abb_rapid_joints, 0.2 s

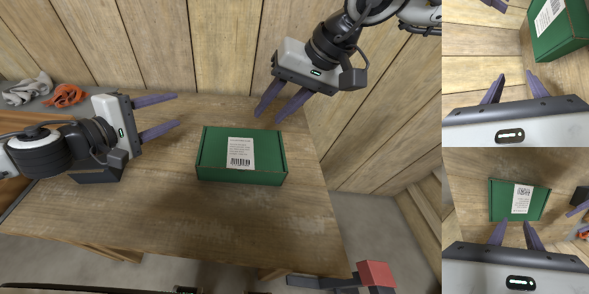R joints 115 39 -104 102 -73 66 63, 500 -91 197, 21 30 -93, 0 95 31, 45. L joints 93 74 -110 137 0 -31 6, 508 151 192, 81 -50 -30, -34 0 -94, 60. Torso joints 316. Base. Camera 147 5 481, 65 4 -76, 6 -100 0
T_ROB_R: MoveAbsJ [115.0,38.9,-104.5,102.2,-73.1,66.2,63.1], vmax, fine, tool0;
T_ROB_R: g_MoveTo 45.1;
T_ROB_L: MoveAbsJ [92.6,74.3,-110.1,136.8,0.1,-31.3,6.1], vmax, fine, tool0;
T_ROB_L: g_MoveTo 60.1;
Set_torso [315.7];
Set_base [0.0,0.0,0.0];

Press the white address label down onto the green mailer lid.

Stop;
